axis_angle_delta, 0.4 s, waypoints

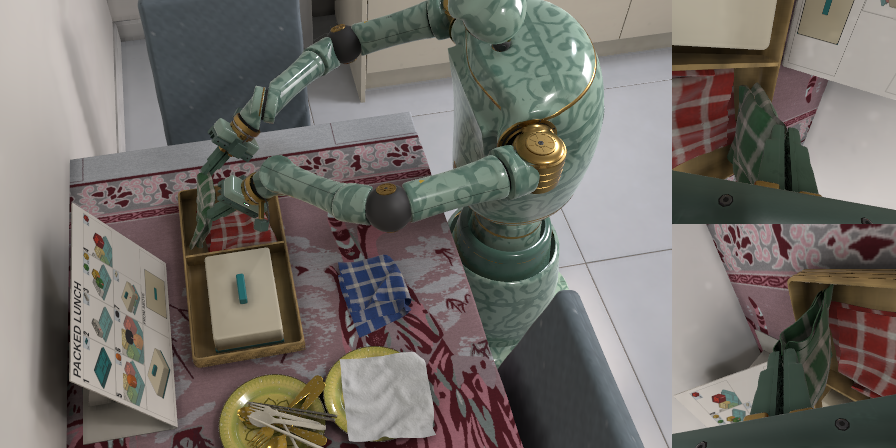R 745 -81 140, 73 25 -64, -66 1 -75, 3. L 745 54 139, 74 -17 -65, 66 0 75, 2. Base. Camera 675 1277 1629, -10 -61 -79, -98 19 -1

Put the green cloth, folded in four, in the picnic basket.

right position: -6.1 0.0 -5.5; rotation: -0.05 1.00 0.02 7.5; gripper: 0.0
left position: -6.2 0.0 -5.4; rotation: 0.00 1.00 0.02 7.1; gripper: 0.0
base: 0.0 0.0 0.0
